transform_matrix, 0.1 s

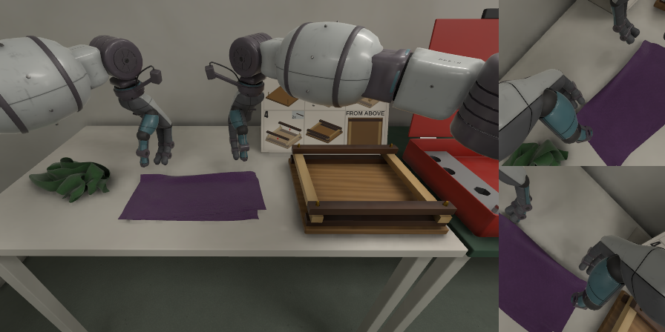R 827 23 77, -51 -6 -86, 84 20 -51, 55, tips 21 20 153, 30 96 155, 6 96 154. L 803 256 76, -49 7 -87, -84 22 50, 54, tips 21 -21 154, 30 -95 155, 6 -95 155. Base. Head 0 35. Camera 269 0 432, 81 0 -58, 0 -100 0
right matrix: -0.205 0.837 -0.507 0.827 0.977 0.204 -0.058 0.023 0.055 -0.508 -0.860 0.077; gripper: 0.055; thumb: 0.021 0.020 0.153; index: 0.030 0.096 0.155; middle: 0.006 0.096 0.154
left matrix: -0.231 -0.838 -0.495 0.803 -0.972 0.224 0.075 0.256 0.048 0.498 -0.866 0.076; gripper: 0.054; thumb: 0.021 -0.021 0.154; index: 0.030 -0.095 0.155; middle: 0.006 -0.095 0.155
base: 0.000 0.000 0.000
head: -0.001 0.619

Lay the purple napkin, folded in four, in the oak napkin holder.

right matrix: -0.342 0.820 -0.459 0.824 0.935 0.345 -0.080 0.035 0.093 -0.457 -0.885 0.077; gripper: 0.054; thumb: 0.021 0.021 0.154; index: 0.030 0.095 0.154; middle: 0.006 0.096 0.155
left matrix: -0.367 -0.821 -0.437 0.786 -0.926 0.364 0.094 0.242 0.082 0.439 -0.895 0.075
head: 0.001 0.619
